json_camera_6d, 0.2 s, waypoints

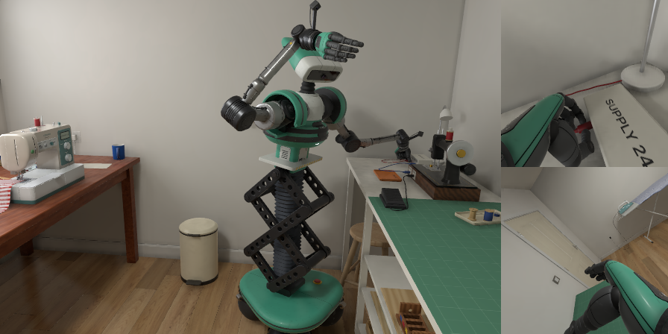R 314 -357 1154, 92 29 -28, -36 31 -88, 96, tips 15 -12 123, 21 106 124, 4 106 125, -13 107 122, -28 104 102. L 944 -27 2347, 35 91 21, -8 25 -96, 4, tips 18 -33 107, 18 -59 109, 7 -45 62, -10 -43 56, -22 -42 51. Base. Camera 555, 1 -97 -25
{"right": {"position": [0.314, -0.357, 1.154], "rotation": [0.163, -0.906, -0.390, -0.364, 0.313, -0.877], "gripper": 0.096, "thumb": [0.015, -0.012, 0.123], "index": [0.021, 0.106, 0.124], "middle": [0.004, 0.106, 0.125], "ring": [-0.013, 0.107, 0.122], "little": [-0.028, 0.104, 0.102]}, "left": {"position": [0.944, -0.027, 2.347], "rotation": [0.935, -0.318, -0.158, -0.077, 0.254, -0.964], "gripper": 0.004, "thumb": [0.018, -0.033, 0.107], "index": [0.018, -0.059, 0.109], "middle": [0.007, -0.045, 0.062], "ring": [-0.010, -0.043, 0.056], "little": [-0.022, -0.042, 0.051]}, "base": [0.000, 0.000, 0.000]}

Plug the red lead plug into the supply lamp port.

{"right": {"position": [0.315, -0.357, 1.154], "rotation": [0.162, -0.906, -0.390, -0.364, 0.313, -0.877], "gripper": 0.096, "thumb": [0.015, -0.012, 0.123], "index": [0.021, 0.106, 0.124], "middle": [0.004, 0.106, 0.125], "ring": [-0.013, 0.107, 0.122], "little": [-0.028, 0.104, 0.102]}, "left": {"position": [0.939, -0.037, 2.345], "rotation": [0.935, -0.318, -0.158, -0.077, 0.254, -0.964], "gripper": 0.015, "thumb": [0.018, -0.027, 0.107], "index": [0.018, -0.067, 0.108], "middle": [0.007, -0.044, 0.067], "ring": [-0.010, -0.041, 0.060], "little": [-0.021, -0.040, 0.054]}, "base": [0.000, 0.000, -0.001]}
